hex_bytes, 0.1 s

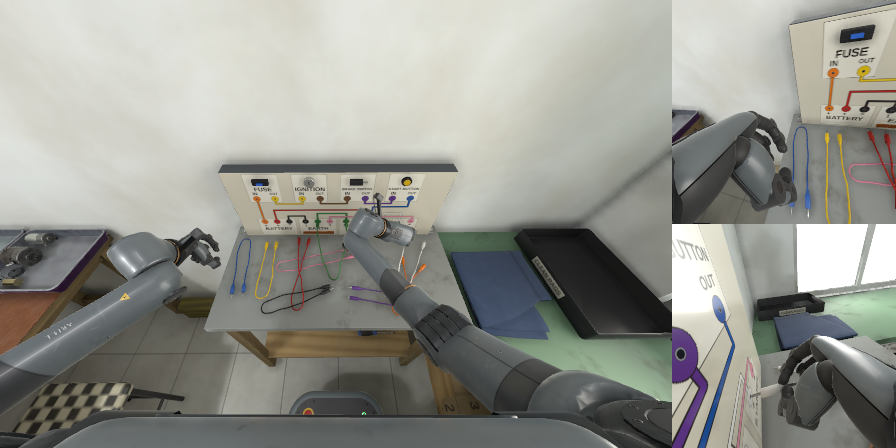R 240 624 512, 30 76 58, 89 0 -46, 0, tips 14 38 107, 24 52 109, 6 45 64, -14 43 57. L -331 529 345, 36 92 12, 56 -11 -82, 11, tips 17 -27 107, 26 -65 109, 6 -44 75, -13 -40 67. Base. Head 0 49. Camera 699, 0 75 66, 100 0 0

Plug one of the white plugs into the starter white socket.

800800800800800800FFF80D8187EE8007EA7F4800800800800800800800800800800800800E2C800800800800800800800800800800800800800800800800800
